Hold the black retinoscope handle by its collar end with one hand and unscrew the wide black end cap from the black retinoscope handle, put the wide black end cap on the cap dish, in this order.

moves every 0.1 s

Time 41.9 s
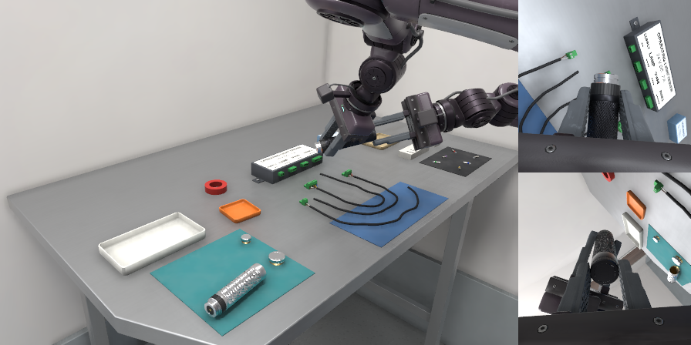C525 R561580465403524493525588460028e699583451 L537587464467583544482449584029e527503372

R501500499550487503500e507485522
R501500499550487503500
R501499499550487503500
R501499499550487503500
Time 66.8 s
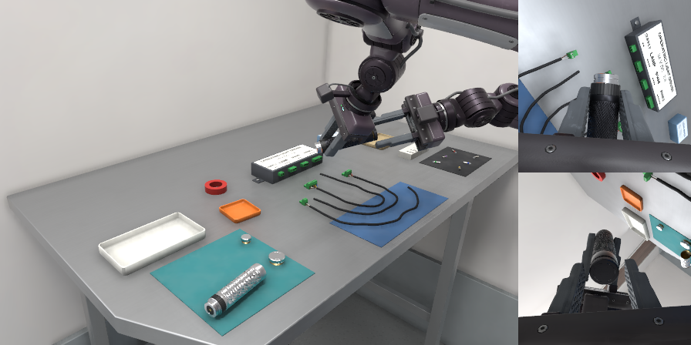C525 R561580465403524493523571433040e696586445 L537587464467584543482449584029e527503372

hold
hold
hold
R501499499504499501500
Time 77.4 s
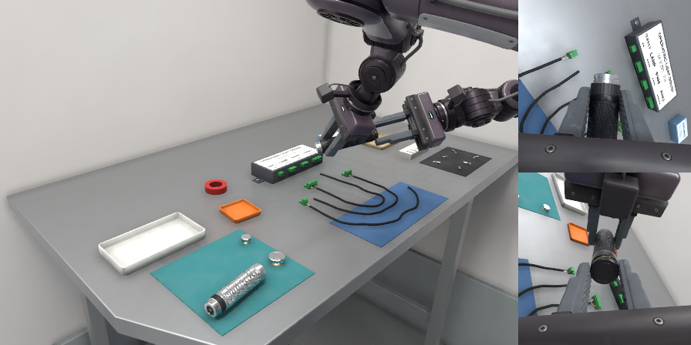C525 R562580465403524493477423559028e705564471 L537587464467584543481449584029e528503373

R501499499550488503500
R501499499551487503500
R502499499551487503500
R502500499550487503500
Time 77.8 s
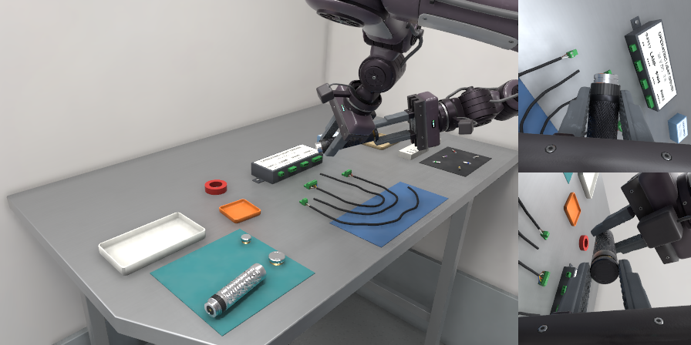C525 R562579465403524494477404483028e705559475 L538587464467584543481449584029e527503372

R502500499550487503500
R502499499551487503500
R502499499551487503500
R502499499550487503500
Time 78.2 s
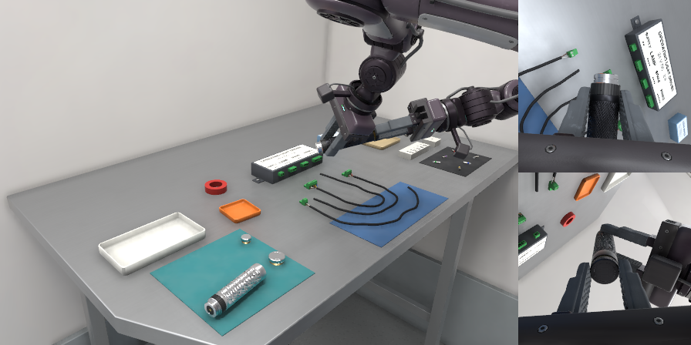C525 R562579465403524494492444418028e705554478 L538587464467584543482449584029e527503372

R502499499550487503500
R502499499550487503500
R503499499551487503500
R503499499551487503500e497487507
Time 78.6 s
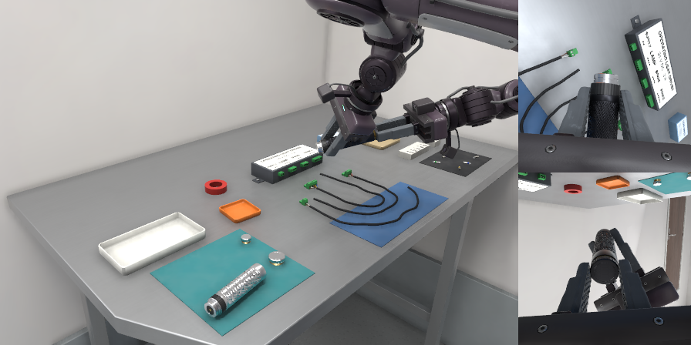C525 R563579465403524493511518402028e704550480 L538587464467584543482449584029e527503372

R503499499550487504500
R503499499550487503500
R502499499547488503500
R501499499529493502500
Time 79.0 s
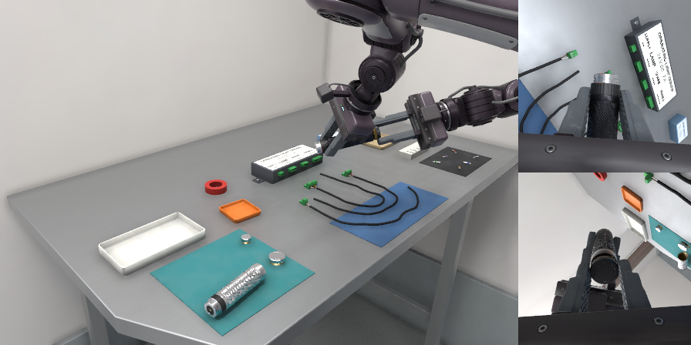C525 R563579465403524493524577440028e704545482 L537587464467584543482449584029e527503372

R501499499510498501500
hold
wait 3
R500499498
hold
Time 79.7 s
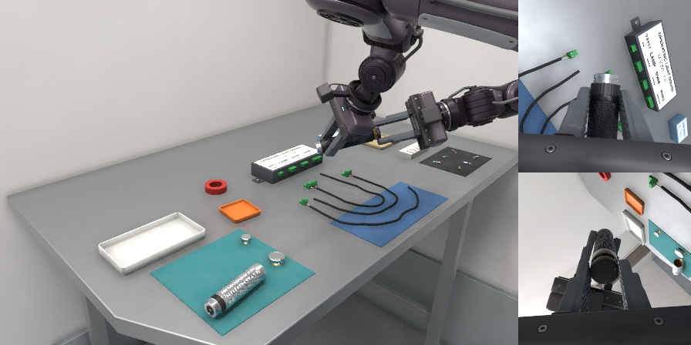C525 R563579465403524493523579443028e704545483 L537587464467584543482449584029e527503372

hold
R500499499
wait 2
L498499499
L494500498
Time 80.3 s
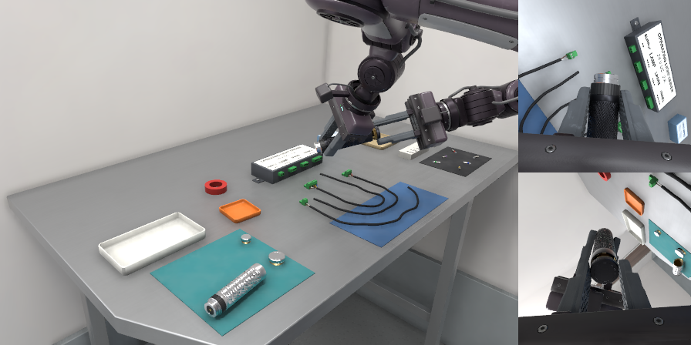C525 R563579465403524493523579443028e703545483 L537587464467584543482449584029e527503372

L487503495500499500500
L481504492499498500500
R499498498501499502500 L474506483496496500500
R497495498502497504500e495499502 L469508473493494500500e497500491
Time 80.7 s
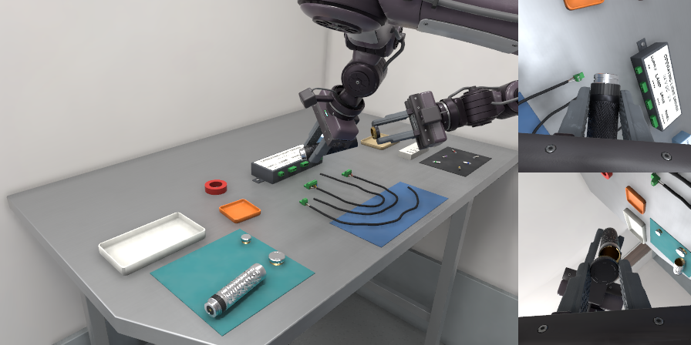C525 R563579465403522492523580444028e703545483 L527590459465586538478453586029e526504368

R493491497504496508500e488490507 L466509467491492500500e498499491
R490488497505495511500e480481511 L464508464490490501500e498500492
R490487497506493512500e475478512 L464509461489489501500e497502493
R490486498507493513500e473481510 L464509461489490500500e498502495
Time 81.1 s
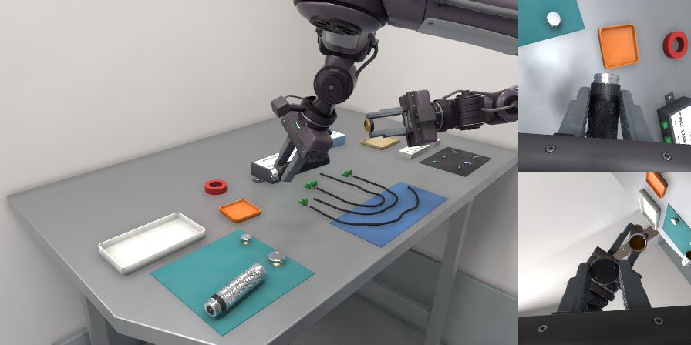C525 R559574464401509486515586451028e696538486 L513594445461589521467465587029e524504363

R490486497507493514500e472487507 L465509462489490500500
R491486496506493514500e472492504 L465508462490490501500
R491486496506493513500e473496502 L466508462490490501500
R491486496507493513500e474500500 L465508462489490500500
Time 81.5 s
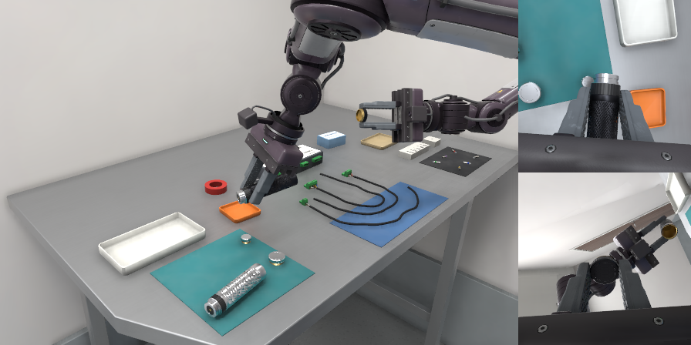C525 R553568463404489474500593462028e685534489 L495599426459591498452480585029e523505360

R491486497507493513500e474505498 L465508462489490500500
R491486497506493514500e476507497 L466507462490490501500
R492486496506493513500 L466507462490490501500
R492486496506493513500 L467508464490490501500
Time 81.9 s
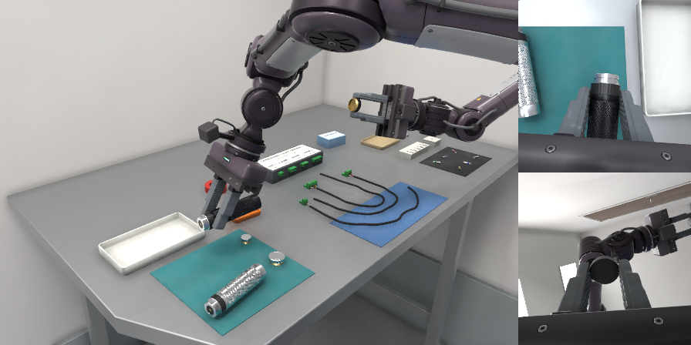C525 R549562462412474462484594471028e675536488 L479603409461589477439494579029e523507361

R492486496506493514500 L474512470491492501500
R493487496506493514500 L482517479494494500500
R493487497506493513500 L491522488497497500500
R493487497506493513500e470516485 L498525496499499501500
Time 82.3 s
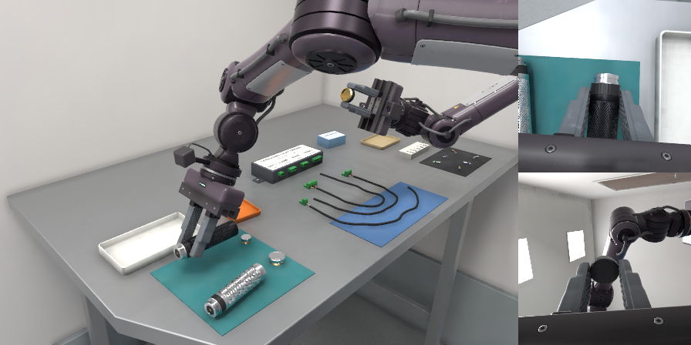C525 R545557460422462451470592476028e665543484 L471611402463587467433500574029e524514366

R494487497506493513500e467517482 L501522499
R495488496506494512500e469520479 L501516500
R496490497504496509500 L502510500
R499494498502497506500 L502505500500500500526
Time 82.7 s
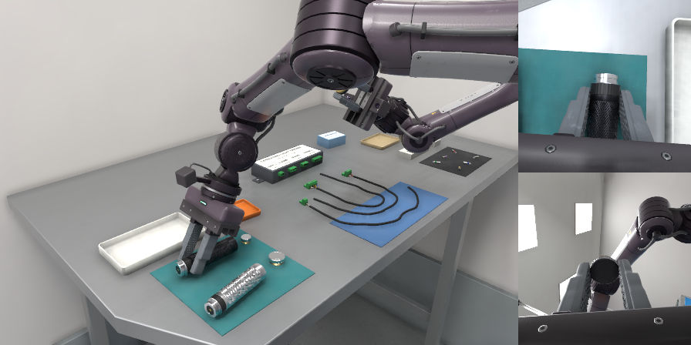C525 R542552459435454440456588481028e653549476 L471619401463587467433500574029e524518368

hold
hold
R502498499
hold
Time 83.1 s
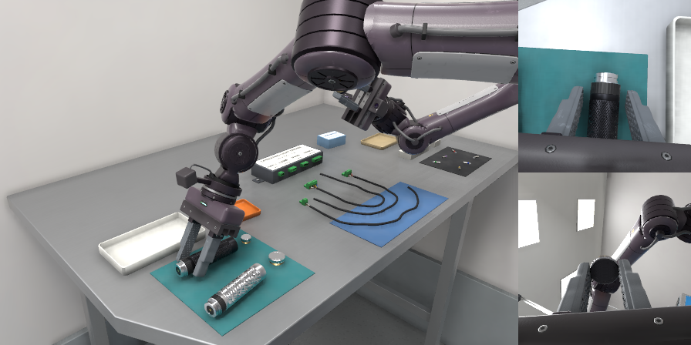C525 R542552459436453439455587481028e652551474 L471619402463587467433500574051e524519369

R502498499501500500500
hold
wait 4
R503498499 L502498499
R504498499
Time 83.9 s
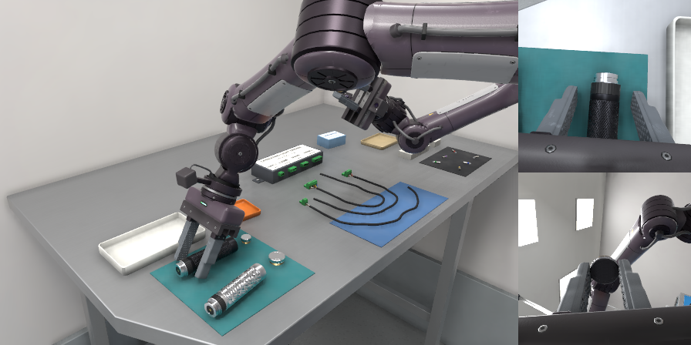C525 R542552459436454439455587481028e652551475 L471619402463587467433500574055e524519369

hold
hold
hold
L502493499
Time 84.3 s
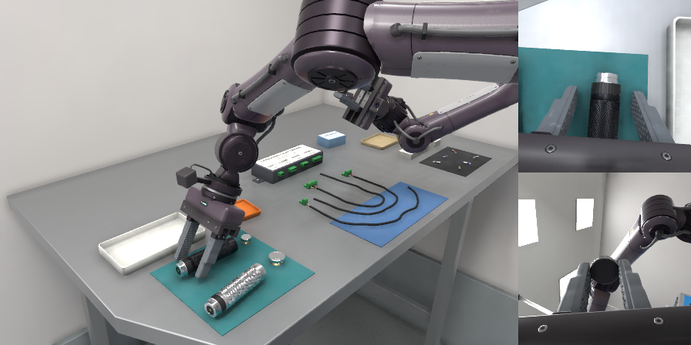C525 R542552459436454439455587481028e652550475 L471619401463587467433500574055e524519369

R502498499 L503485500
L505475502501500499500
L508467505503501498500
L517465512506501495500
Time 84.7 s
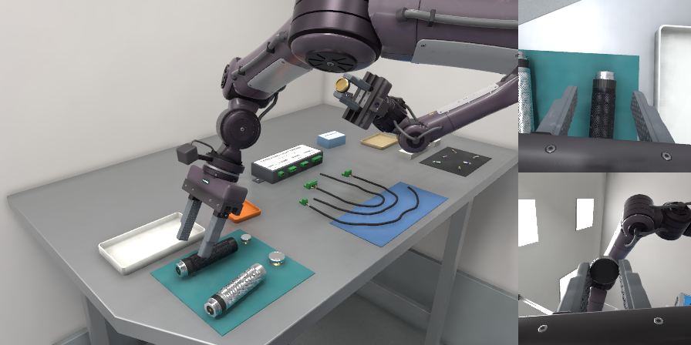C525 R542552459436454439455587481028e652550475 L473610403464588469433499575055e523513365

L526466518509501491497e499482489
L531467523511502489497e500481489
L533468525512502489500e502478490
L535469526512502488500e502483491
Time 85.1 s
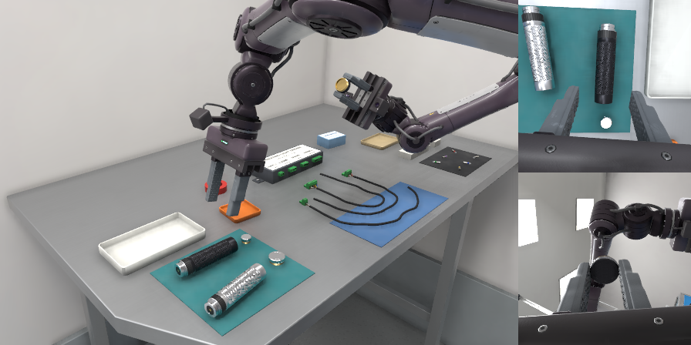C525 R542552459436454439455587481028e652550475 L487594414479597487435496576052e523503357

L535469526512502488500e502486491
L535469526513502488500e502488491
L535467526513502488500e502489492
L535467526513502488500e502491493
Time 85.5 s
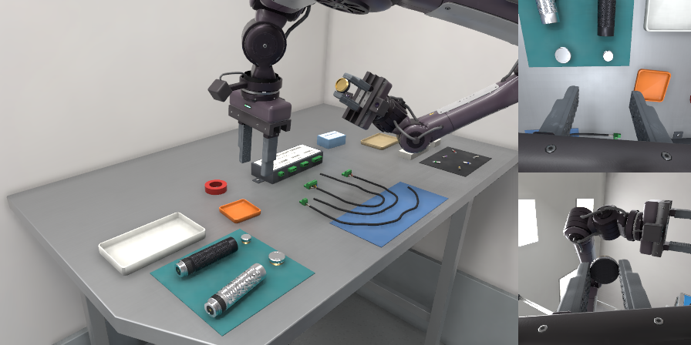C525 R542552459436454439455587481028e652550475 L502580426496600506437493577052e524498351

L535467527513502488500
L535467526512503488500
L535467526513503487497
L535467526513502487497
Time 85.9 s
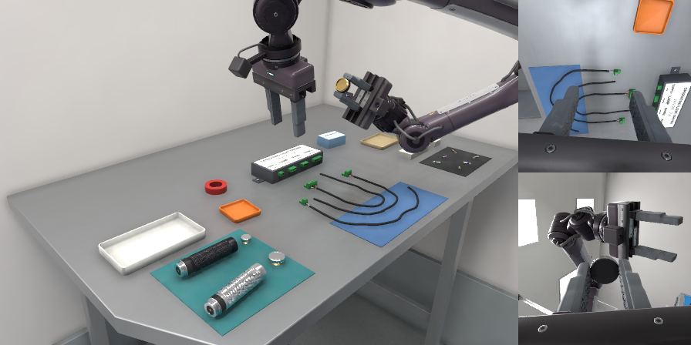C525 R542552459436454439455587481028e652550475 L515567436513596523438489578052e524496347

L535466526512502488497
L535466526513502488500
L534468525512502489500
L531477523510502491500e500500504
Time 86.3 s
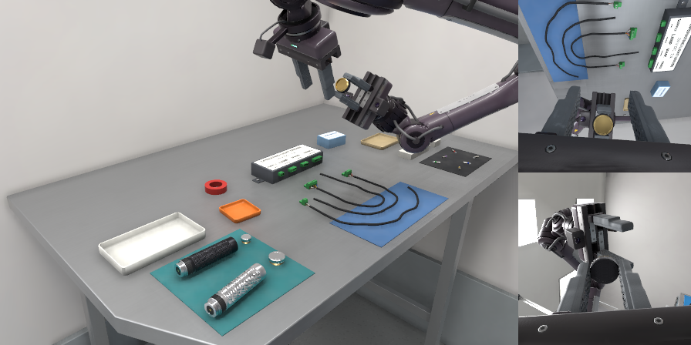C525 R542552459436454439455587481028e652550475 L531551449531585541438485577049e524498346

L528487522507501493497e500500507
L524497518504501496500e499504511
L519505515
L514508512
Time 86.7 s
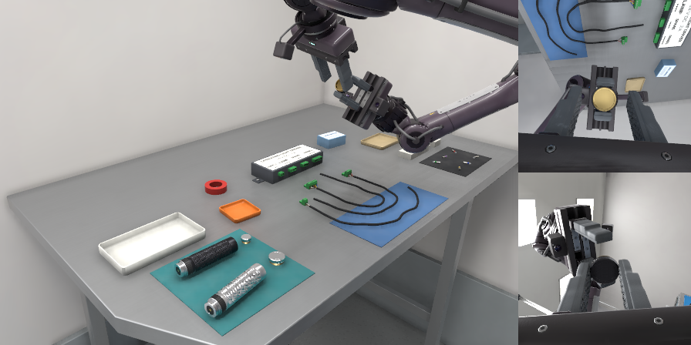C525 R542552459436454439455587481028e652550475 L540551457536582545439485577046e523498349

L511506508
L508504504
L505502503501500500497
hold
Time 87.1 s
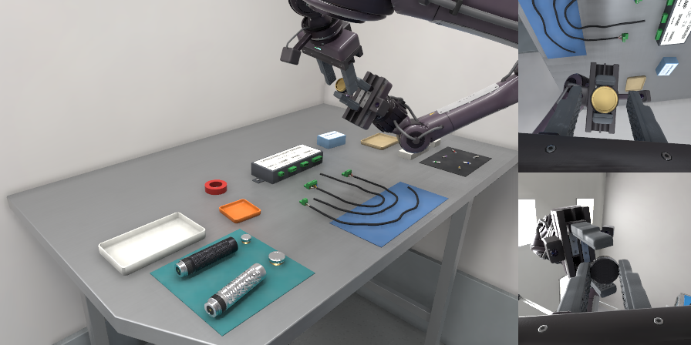C525 R542552459436454439455587481028e652550475 L542553459536581546438484577046e523500351

hold
L502499499500500500460
L502499499500500500460
L502499499500500501470
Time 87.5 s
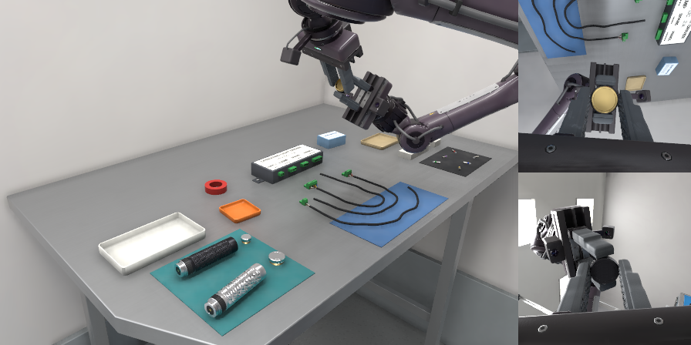C525 R542552459436454439455587481028e652550475 L542553459536581546438484577029e523500351

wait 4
R502499499500500500531 L501499500500500500500
hold
hold
L502499499
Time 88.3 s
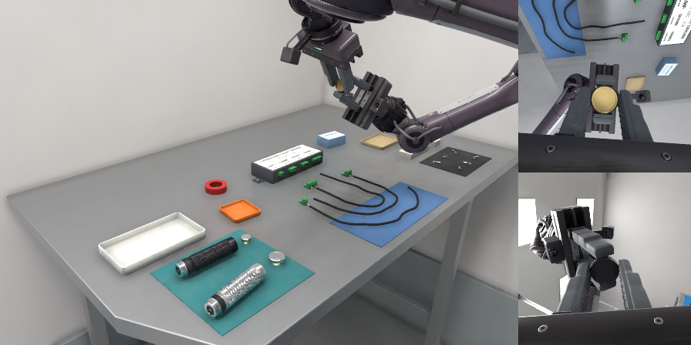C525 R542552459436454439455587481035e652550475 L542553459536581546438484577029e523500351

hold
hold
L501499499
L499498497
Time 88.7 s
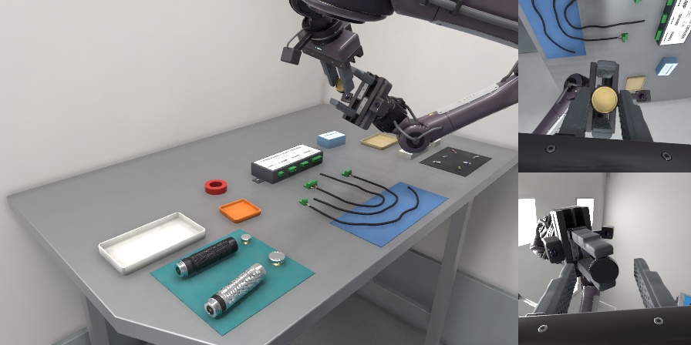C525 R542552459436454439455587481059e652550475 L542553459536581546438484577029e523500351

L496495494
L491493490499500501500
L486494488499501502500
L484503490497503506500
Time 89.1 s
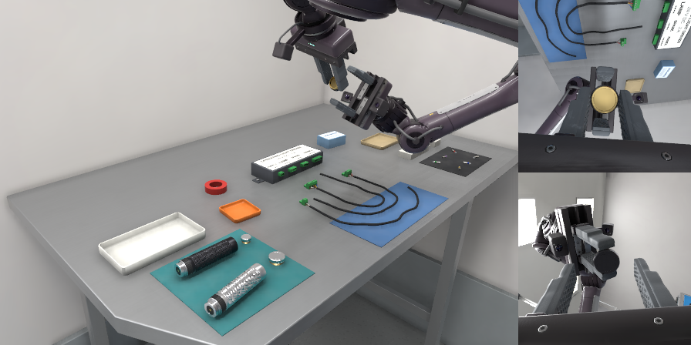C525 R542552459436454439455587481059e652550475 L538551455535582545439484578029e523499348

L484514494495505509500
L484521498494506512500
L483525500493507514500
L483527500493507515500e507491525
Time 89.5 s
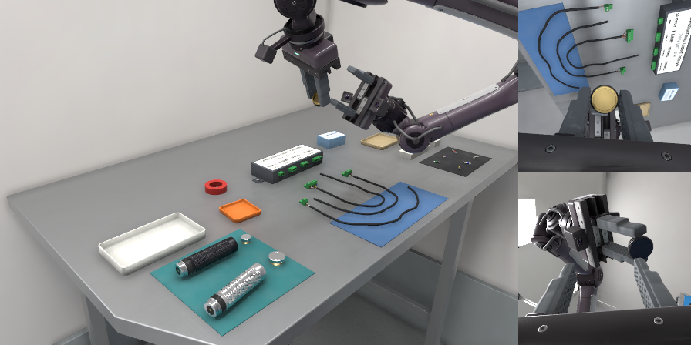C525 R542552459436454439455587481059e652551475 L529560454524591534450482584029e525496355

L483527499493507515500
R502498499 L483525499493507514500
L483525499493507514500
L483526500493507515500
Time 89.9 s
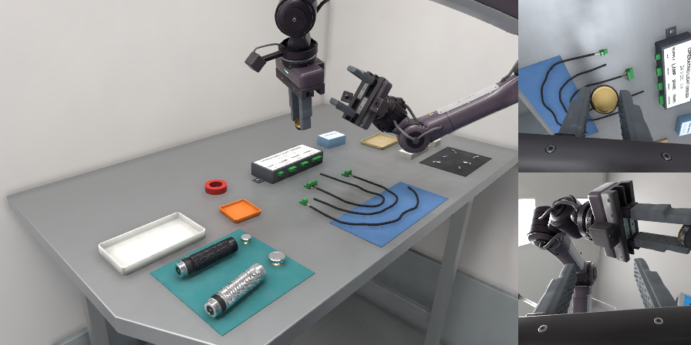C525 R542552459436454439455587481059e652551475 L521572454507597522464482591029e528494364

L483526500493507515500
L483526500493507514500
L483525500494507514500
L483525499494507514500
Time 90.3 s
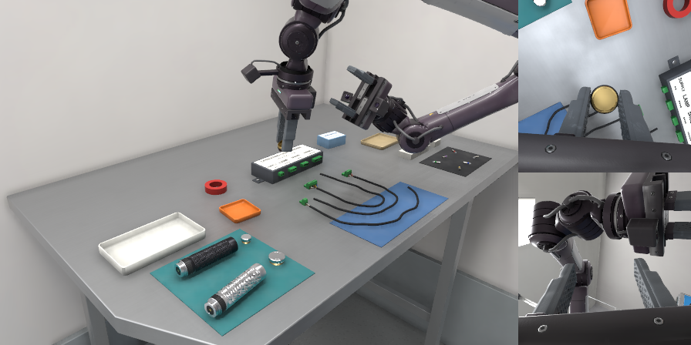C525 R542552459436454439455587481059e652551475 L513584454488599512477486596029e530495374

L482524499493507515500
L483524500493508515500
L483524501493508514500
L483523501494507513500e508519523
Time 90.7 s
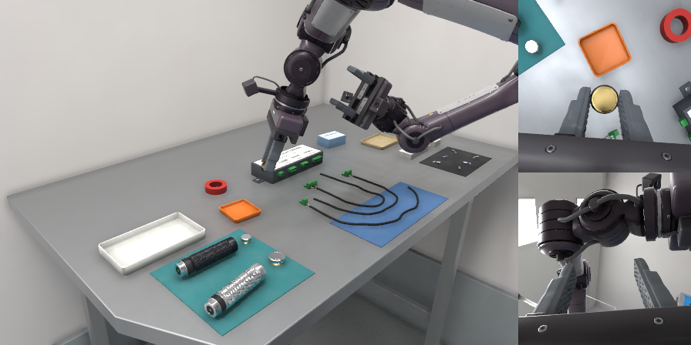C525 R542552459436454439455587481059e652550475 L506594454470595504490492599029e534499384

L485521500494506513500e506522517
L489516499496505510500e505519515
L494509500497503506500e504514509
L497502499499501503500
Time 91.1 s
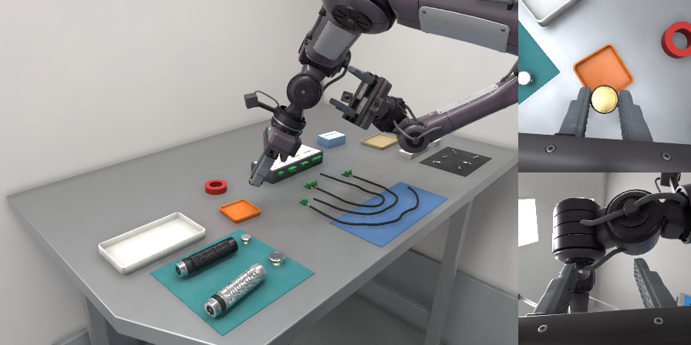C525 R542552460436454439455587481059e652550475 L499603455455589500499499600029e536506389

hold
L501499499
hold
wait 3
L501500498
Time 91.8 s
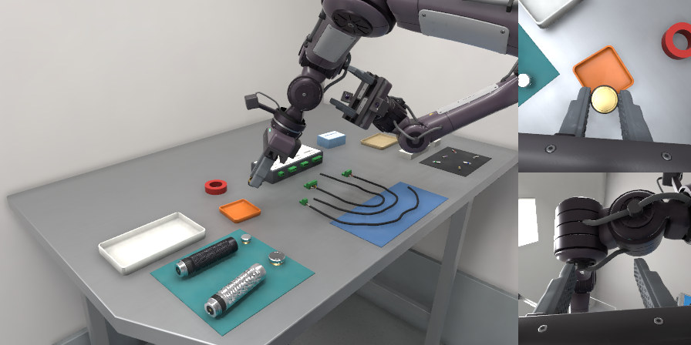C525 R542552459436454439455587481059e652550475 L499603455454589500500500600029e536507389

hold
L501499499
hold
hold
R506498502 L497503499
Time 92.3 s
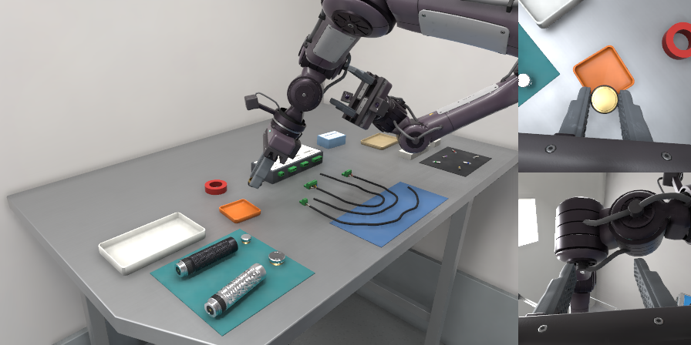C525 R543552459436454439455587481059e652550475 L498603455454589500500500600029e536507389

R512498507 L493509499e500514503
R519499516 L488517499e498526503
R525499522 L483523499e499531504
R528499524 L485523498e501525505
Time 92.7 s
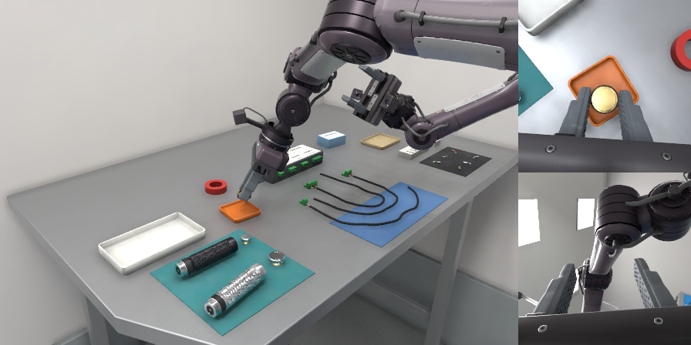C525 R551552468436454439455587482059e657551478 L492612454454589499499500600029e535515389

R528498523 L490519499e504521504
R522498516 L496514499e504520506
R514498509 L500512499e504516505
R507498503 L501508499
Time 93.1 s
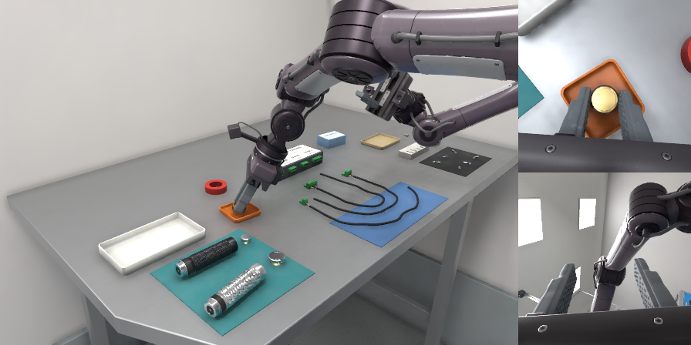C525 R559552475436454439455587482059e663552479 L490619454454589500499500600029e535522390

R503499499 L501505498
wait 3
L501499499
hold
R500498497
